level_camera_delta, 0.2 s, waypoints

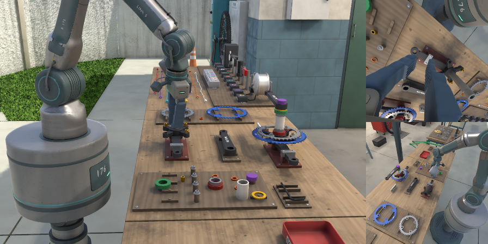R -28 380 1158, -6 98 17, -31 -18 93, 24. Base. Camera 513, 0 32 95, 100 0 0

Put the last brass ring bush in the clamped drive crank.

R507518464503549500500 B500500500
